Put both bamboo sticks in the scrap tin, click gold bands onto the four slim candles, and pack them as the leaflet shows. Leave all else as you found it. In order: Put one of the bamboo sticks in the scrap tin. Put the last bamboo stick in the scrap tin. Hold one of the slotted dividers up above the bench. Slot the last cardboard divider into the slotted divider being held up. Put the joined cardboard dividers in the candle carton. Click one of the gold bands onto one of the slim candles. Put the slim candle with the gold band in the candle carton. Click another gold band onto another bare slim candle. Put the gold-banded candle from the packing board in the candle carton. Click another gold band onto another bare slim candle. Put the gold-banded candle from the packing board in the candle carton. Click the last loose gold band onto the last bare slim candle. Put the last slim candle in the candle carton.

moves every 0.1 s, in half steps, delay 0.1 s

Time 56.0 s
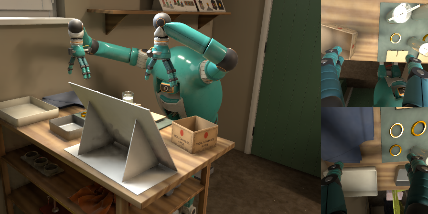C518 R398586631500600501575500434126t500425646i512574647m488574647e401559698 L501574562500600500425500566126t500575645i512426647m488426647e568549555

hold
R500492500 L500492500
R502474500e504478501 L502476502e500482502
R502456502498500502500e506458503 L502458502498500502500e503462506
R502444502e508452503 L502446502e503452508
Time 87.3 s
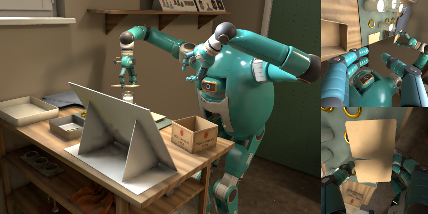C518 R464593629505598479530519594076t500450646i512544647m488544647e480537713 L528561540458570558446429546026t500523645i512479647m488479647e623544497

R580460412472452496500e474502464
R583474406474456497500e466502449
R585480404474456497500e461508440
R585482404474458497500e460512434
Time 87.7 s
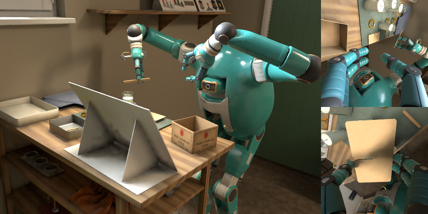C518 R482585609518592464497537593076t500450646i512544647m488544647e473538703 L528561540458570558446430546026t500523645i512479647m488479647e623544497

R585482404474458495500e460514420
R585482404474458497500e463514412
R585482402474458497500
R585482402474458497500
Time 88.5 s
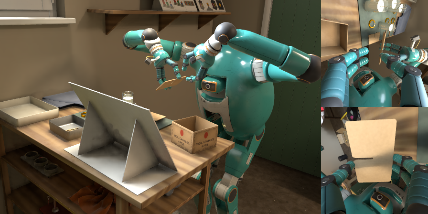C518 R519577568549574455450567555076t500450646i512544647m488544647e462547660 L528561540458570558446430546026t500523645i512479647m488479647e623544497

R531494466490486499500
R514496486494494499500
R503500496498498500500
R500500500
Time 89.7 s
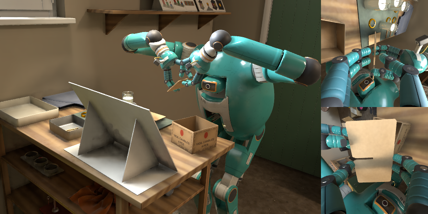C518 R525575561554571455446570546076t500450646i512544647m488544647e462548654 L525569547458570558446430546012t500515644i512486646m488486646e620547496

L492512511t500502501i500498501m500498501
hold
Lt500503502
L500500500t500498501i500503501m500503501
Lt500496500i500505500m500505500
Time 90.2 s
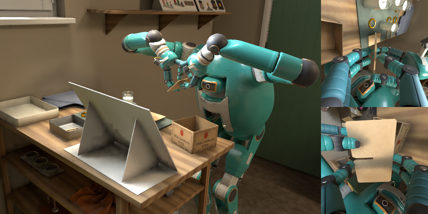C518 R525575561554571455445570545076t500450646i512544647m488544647e462548654 L524570548458570558446429546015t500517645i512485647m488485647e619548496

Lt500495500
Lt500495500i500506500m500506500
Lt500496500i500505500m500505500
Lt500495500i500505500m500505500
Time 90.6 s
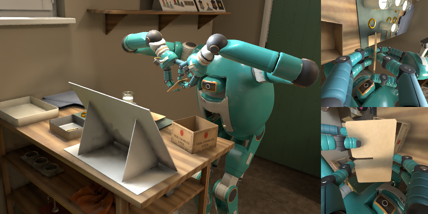C518 R525575561554571455446570546076t500450646i512544647m488544647e462548654 L524571548458570558446429546003t500511645i512491647m488491647e619548496

Lt500498500i500504500m500504500
Lt500494497i500505497m500505497
Lt500487493i500510495m500510495
Lt500481489i500514492m500514492
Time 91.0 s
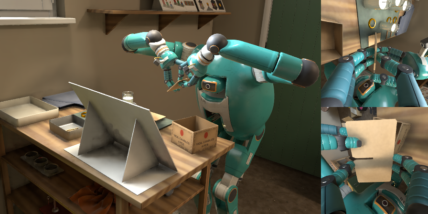C518 R525575561554571455446570546076t500450646i512544647m488544647e462548654 L524571548458570558446429546000t500510645i512494647m488494647e619548496

Lt500482490i500513493
Li500514493
Lt500483491
Rt500504500i500497500m500497500
Rt500501500i500499500m500499500
Rt500499500i500501500m500501500
Rt500498500i500502500m500502500
Rt500497500i500504500m500504500
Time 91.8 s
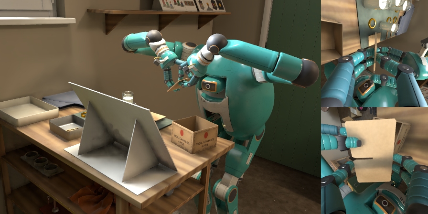C518 R525575561554571455445570545079t500449646i512545647m488545647e462548654 L524571548458570558446429546000t500509645i512494646m488494646e619548496

Rt500496500i500505500m500505500
Rt500496500i500507500m500507500
Rt500499500m500506500
hold
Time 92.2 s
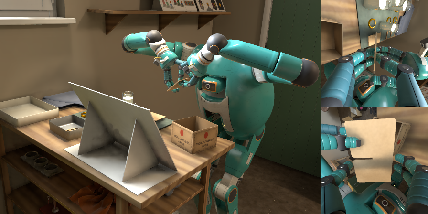C518 R525575561554571455446570546089t500445646i512551647m488551647e462548654 L524570548458570558446429546000t500509645i512494646m488494646e619548496

hold
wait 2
R491488507i500501500
R480476516 L502502498
R472474527502506500500 L511506491
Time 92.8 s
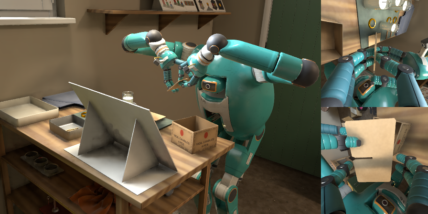C518 R524573562554571455446570546090t500446646i512552647m488553647e462547656 L524571548458570558446429546000t500509645i512494646m488494646e619548496

R469484534508514501500 L527514481
R472510541518530502500 L549526466
R474540545526544501500 L566534458502496498500
R476556547530552502500 L554528471511482491500
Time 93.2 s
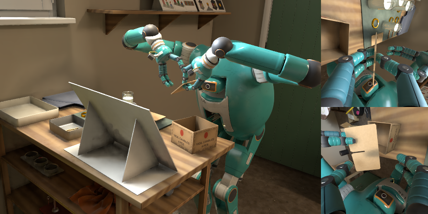C518 R517573570545576453454565560090t500446646i512553647m488553647e462543667 L531575543458570558446429545000t500509645i512494646m488494646e631548497

R473558549532554502500 L532514488520466483500
R471556549532554502500 L519506496525456477500
R472558547532554502500 L514506498527452475500
R476558547532554504500e505482509 L514506500528452473500
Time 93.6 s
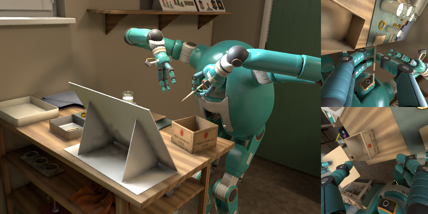C518 R511586581526587458483547587090t500446646i512553647m488553647e464540673 L538578540452567556428433518000t500509645i512494646m488494646e642545500

R476558547532554504500 L514506500528452473500
R474558547532554502500 L512504500527452475500
R474560547532554502500 L512506502527452475500
R472558545532554502500 L514502502527452475500
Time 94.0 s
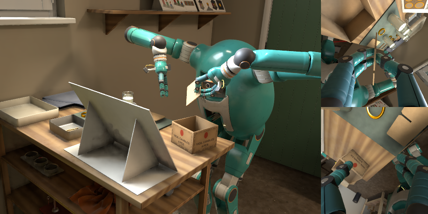C518 R505599591510596472520525595090t500446646i512553647m488553647e464539673 L541579540445566551417449476000t500509645i512494646m488494646e649541503

R474558543532554502500 L516502502527450475500
R477560539532554502500e495508477 L514504502527450475500
R480560532530548504500 L514504504527452475500
R488550517520532503500 L514502504529452476500
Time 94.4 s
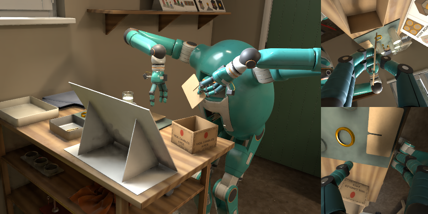C518 R499613601501600494556504583090t500446646i512553647m488553647e463542668 L544580540440567543426473438000t500509645i512494646m488494646e654538507

R497536506508514501500 L514500504527452475500
R500522502502504500500 L512504504523460479500
R500508500 L508502503516472486500
L504500501509486493500
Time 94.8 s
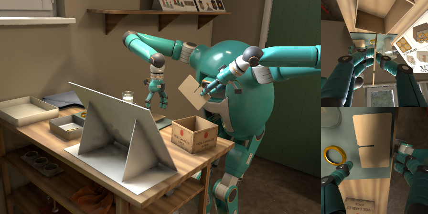C518 R498619603500600500564500577090t500446646i512553647m488553647e462544666 L547580541438570536447497415000t500509645i512494646m488494646e657536509

hold
hold
R500510502
R499520504
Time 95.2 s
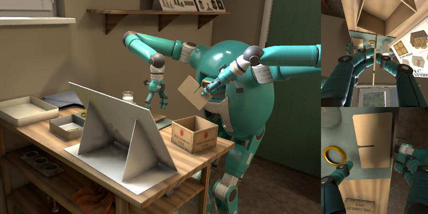C518 R498619603500600500564500577090t500446646i512553647m488553647e462545666 L547580541438570536450500413000t500509645i512494646m488494646e657536509

R497532504502500500500
R498538502502498500500
R498534500
R500524500
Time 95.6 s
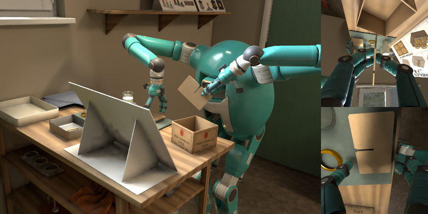C518 R498626603500600501564499577090t500446646i512553647m488553647e462549665 L547580541439570536450500413000t500509645i512494646m488494646e657536509

R500512502 L500500500
hold
R500500500
hold
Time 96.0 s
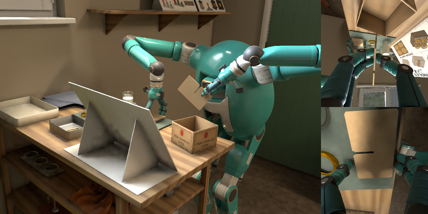C518 R498629604500600501564499577089t500446646i512553647m488553647e461550665 L547580541438570536450500413000t500509645i512494646m488494646e657536509

Rt500504500i500497500m500497500
Rt500505500i500496500m500496500
Ri500496500m500496500
Rt500503500i500496500m500496500
Ri500496500m500496500
Rt500502500i500496500m500496500
Rt500502500i500496500m500496500
Rt500498500i500495500m500495500
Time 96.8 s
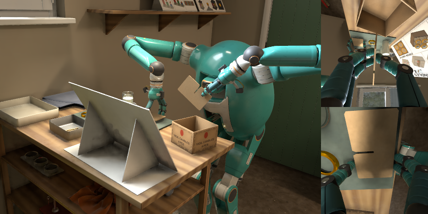C518 R498629604500600501564499577078t500451646i512546647m488546647e461550665 L547580541438570536450500413000t500509645i512494646m488494646e657536509

Rt500501500i500499500m500499500
Rt500505500i500498500m500498500
Ri500499500
Rt500506500i500497500m500497500
Ri500496500m500496500
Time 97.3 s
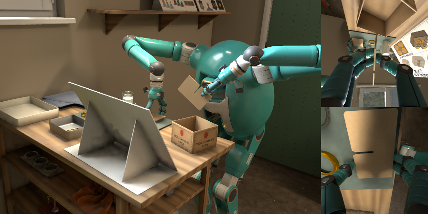C518 R498629604500600501564499577077t500452646i512546647m488546647e461550665 L547580541438570536450500413000t500509645i512494646m488494646e657536509

Rt500504500
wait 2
R500484500
R500462500500502500500
R502430498501506496500e506460513
R505404491501512490500e511446511
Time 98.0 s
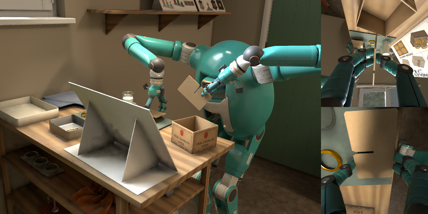C518 R498620603501600501565499576076t500452646i512546647m488546647e462545667 L547580541439570536450500413000t500509645i512494646m488494646e657536509

R518392470504522482500
R531394450505530476500
R543404433505532474500
R548410426503530474500
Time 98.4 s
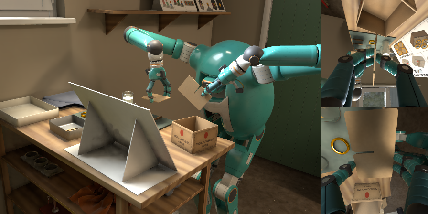C518 R504598594517599502578486561076t500452646i512546647m488546647e464536661 L547580541439570536450500413000t500509645i512494646m488494646e657536509

R551412422503530474500
R551412422503530474500
R551414422503532474500e524472439
R549416422503532474500e526472443
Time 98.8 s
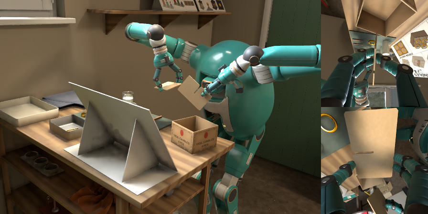C518 R516578576535594499585468541076t500452646i512546647m488546647e468530647 L547580541439570536450500413000t500509645i512494646m488494646e657536509

R551414422503530474500e527476445
R551412422501530474500e531474446
R551414422503530474500
R551412422503532474500
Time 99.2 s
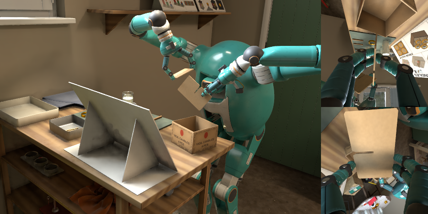C518 R527559559551585491585451520076t500452646i512546647m488546647e475525634 L547580541439570536450500413000t500509645i512494646m488494646e657536509

R553418422503534474500
R553428422502536472500
R548460426502540466500
R543498433505544462500
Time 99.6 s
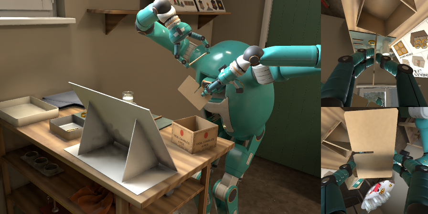C518 R539544542564573478575434497076t500452646i512546647m488546647e483522624 L547580541438570536450500413000t500509645i512494646m488494646e657536509

R528546453505544464500
R516578474502538470500
R505574491501526480500
R502548500502514488500
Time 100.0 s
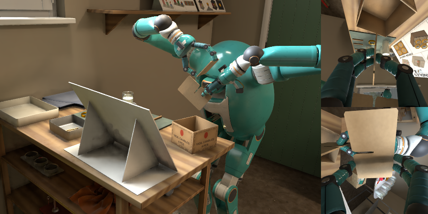C518 R543556534570560461555420477076t500452646i512546647m488546647e477530626 L547580541439570536450500413000t500509645i512494646m488494646e657536509

R500524500
hold
R500502500
R500502502
R500504502
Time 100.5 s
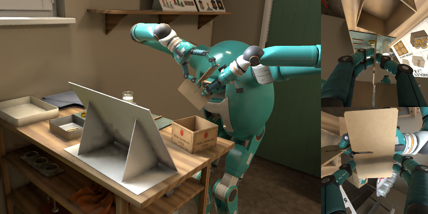C518 R543559534571558460553419475076t500452646i512546647m488546647e476532627 L547580541438570536450500413000t500509645i512494646m488494646e657536509

R502512502
R504520503500498500500
R499522504
R493520505500498500500
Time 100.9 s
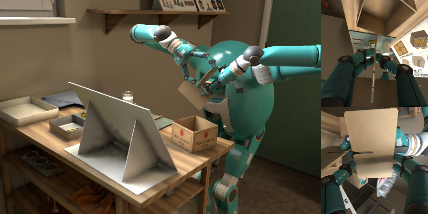C518 R544562534571558461553419475076t500452646i512546647m488546647e475534627 L547580541438570536450500413000t500509645i512494646m488494646e657536509

R489516505
R489514505
R491514505
R491516505
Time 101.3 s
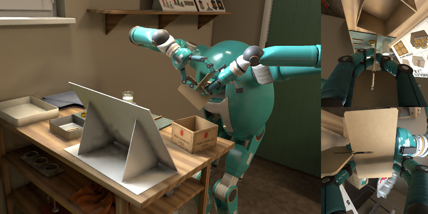C518 R542566536571558461553419476076t500452646i512546647m488546647e474536628 L547580541438570536450500413000t500509645i512494646m488494646e657536509

R487520504
R483524506
R479530509
R476536511
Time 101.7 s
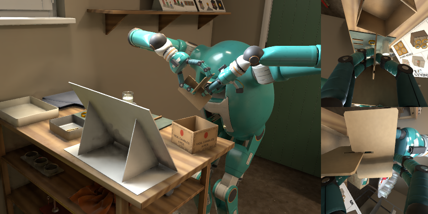C518 R539570537571558461553419476076t500452646i512546647m488546647e472539631 L547580541438570536450500413000t500509645i512494646m488494646e657536509

R474538511
R477536509
R483528508
R489518505
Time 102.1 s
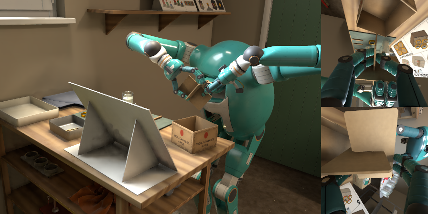C518 R534578539571558461553419476076t500452646i512546647m488546647e469544633 L547580541439570536450500413000t500509645i512494646m488494646e657536509

R492512503
R494508503
R496504501
hold
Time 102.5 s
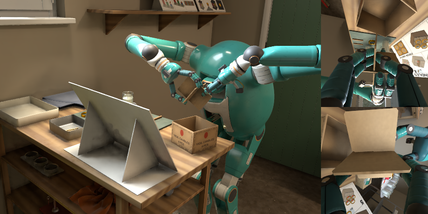C518 R532580540571558461553419476076t500452646i512546647m488546647e468545634 L547580541438570536450500413000t500509645i512494646m488494646e657536509

R500500500
hold
Rt500503500i500497500m500497500
R500500500t500501500i500499500m500499500
Rt500499500i500501500m500501500
Rt500498500i500502500m500502500
Rt500497500i500504500m500504500
Rt500496500i500505500m500505500
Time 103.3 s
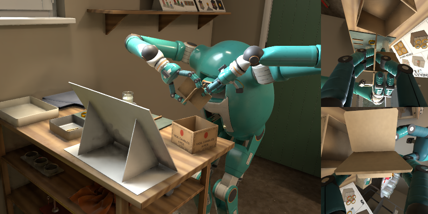C518 R532581540571558461553419476080t500450646i512547647m488547647e468545634 L547580541439570536450500413000t500509645i512494646m488494646e657536509

Rt500496500i500505500m500505500
hold
Lt500482491i500513494m500513494
hold
Ri500501500m500501500
hold
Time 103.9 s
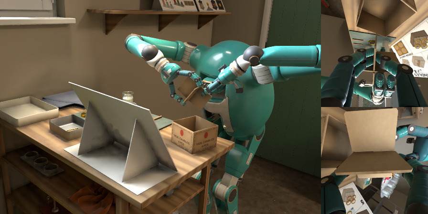C518 R532581540571558461553419476089t500446646i512553647m488553647e468545634 L547580541439570536450500413000t500508645i512494646m488494646e657536509

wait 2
R489490507 L502502498
R474478515 L504504497
R452462526 L506506497
R437448534t500505500i500497500m500497500 L506506497500500498500
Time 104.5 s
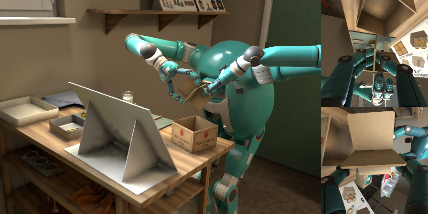C518 R528577542571558461553419476089t500446646i512553647m488553647e467543639 L547581540438570536450500413000t500508645i512494646m488494646e658536510

R445440531t500511500i500489500m500489500 L505504495499502496500
R465448524500496502500t500504500i500498500m500498500 L503504494495504495500
R469474522497486508500i500499500m500499500 L501502494493506493500
R458502531492472515500t500499500i500496500m500496500 L499502494493508491500
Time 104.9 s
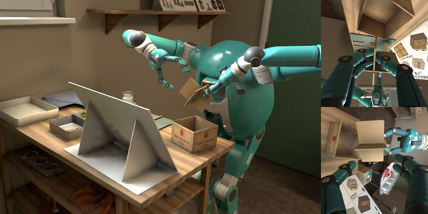C518 R518566548571559462555419478077t500453646i512547647m488547647e466540645 L549582539441573535448500414000t500508645i512494646m488494646e657537509

R442524545489460523500t500501500i500496500m500496500 L495502493491510489500
R430532555486452526500t500503500i500496500m500496500 L495502493490512487500
R427532561486450528500t500504500i500497500m500497500 L495498493490512485500e458504478
R425532561486448528500 L493498495488514484500
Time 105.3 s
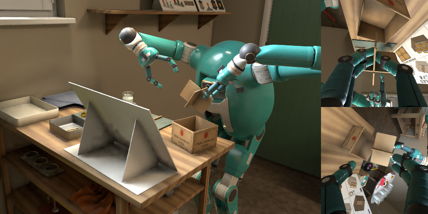C518 R505571559570568478570429504074t500453646i512544647m488544647e465543646 L548583538451580535441499419000t500508645i512494646m488494646e649539505

R425532563486448528500t500503500 L491500495486516484500
R425536563488448531500i500497500m500497500 L491502493486516482500
R425534563488448531500i500499500m500499500 L493500495486514482500
R427532563486448530500 L495502495486514482500
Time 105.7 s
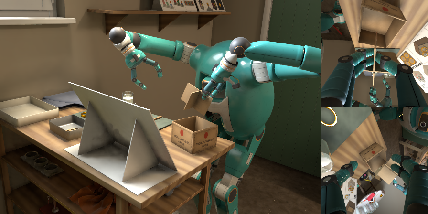C518 R488578573559581495575448540068t500456646i512541647m488541647e464543650 L547583536466589531432499427000t500508645i512494646m488494646e638540500

R427534563486448530500i500501500 L493502495486516482500
R427534563486448530500 L492502497486516484500
R427534563486448530500e494496544 L493506495488514484500
R429532563486448530500e497496556 L493510495490512487500
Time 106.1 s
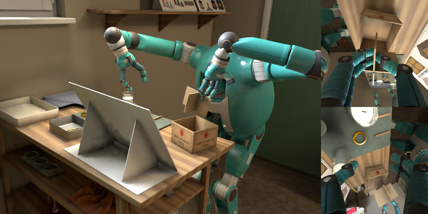C518 R472586588539592505563469572068t500457646i512542647m488541647e463544659 L545583535480595525424501435000t500508645i512494646m488494646e626541497

R429530563486448528500e498498560 L493512495490512487500
R429532563486448528500 L493512495489512489500
R429538563486448530500 L493516495491510489500
R434538560486450528500 L495514495495506491500
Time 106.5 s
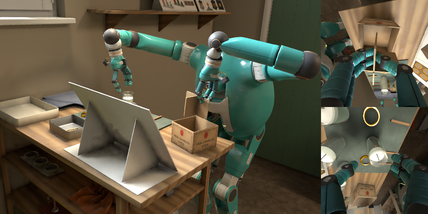C518 R456594602516599506534489593068t500457646i512542647m488541647e463544673 L544586534491598519419504442000t500508645i512494646m488494646e617542497

R445560549491460523500 L496516497497504496500
R461582535494472515500 L498518498
R478598517495486507500 L500518498
R491602507497496504500 L500516498
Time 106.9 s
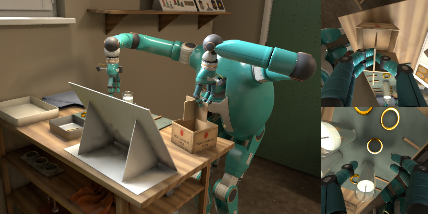C518 R444608611501600501509499600068t500457646i512542647m488541647e463550683 L544590533495598517417505444000t500508645i512494646m488494646e616543497

R500580500
R500550498
R500522500 L500500500
hold
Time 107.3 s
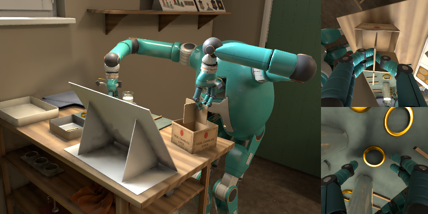C518 R444623611500600500508500600068t500457646i512542647m488541647e463554683 L543591533495598517417505444000t500508645i512494646m488494646e616544496

hold
hold
L500502500
L500506500
R500500500 L500508502502500500500
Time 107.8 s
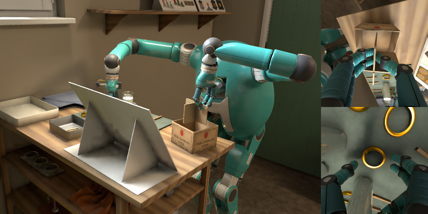C518 R444623612500600500509500600068t500457646i512542647m488541647e463554683 L543592533495598517418505444000t500508645i512494646m488494646e616544496

L500510502
L500510500
L500510500
L500510500
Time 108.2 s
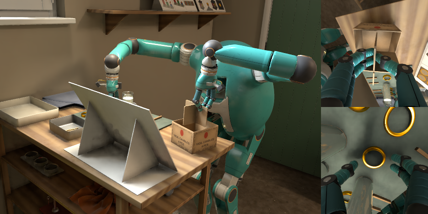C518 R444623612500600500509500600068t500457646i512542647m488541647e463554683 L543594533495598517417505444000t500508645i512494646m488494646e616545496

L500510500
L500508500
hold
hold
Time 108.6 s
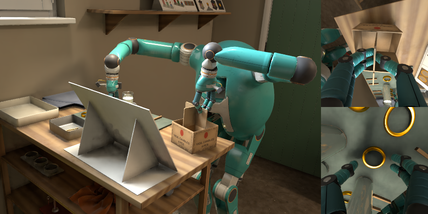C518 R444623612500600500509500600068t500457646i512542647m488541647e463554683 L543596533495598518418505444000t500508645i512494646m488494646e616546496

hold
L500512500
L500526500500500498500
L502538500
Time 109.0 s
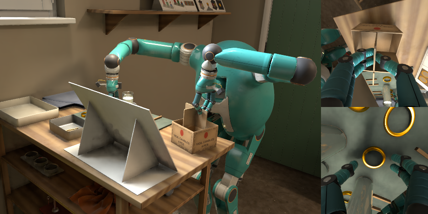C518 R444623612500600500509500600068t500457646i512542647m488541647e463554683 L544598533495598518418506444000t500508645i512494646m488494646e616547496

L500546500
L500552498
L500550498
L502548500
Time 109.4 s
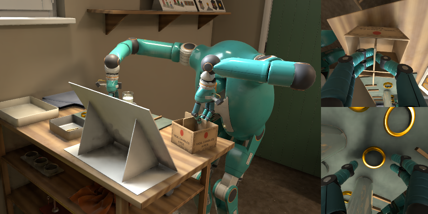C518 R444623612500600500509500600068t500457646i512542647m488541647e463554683 L544609533495598518417506444000t500508645i512494646m488494646e616552495

L500542500
L500530500
L500520500
L500514500
